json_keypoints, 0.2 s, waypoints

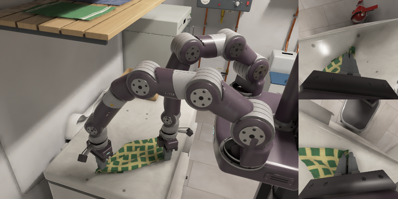R 322 8 15, 1 0 -100, -60 80 0, 9. L 546 177 52, 2 -7 -100, 93 -37 5, 2. Base. Camera 162 770 812, 26 -80 -54, -95 -32 2
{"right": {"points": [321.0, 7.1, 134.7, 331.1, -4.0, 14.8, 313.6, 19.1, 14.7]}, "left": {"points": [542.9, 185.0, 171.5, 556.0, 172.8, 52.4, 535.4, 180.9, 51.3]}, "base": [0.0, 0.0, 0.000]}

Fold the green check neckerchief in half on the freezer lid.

{"right": {"points": [321.4, 7.3, 132.2, 330.0, -1.6, 12.2, 315.1, 18.0, 12.2]}, "left": {"points": [543.2, 184.9, 171.4, 555.2, 173.1, 52.2, 536.6, 180.5, 51.2]}, "base": [0.0, -0.2, 0.000]}
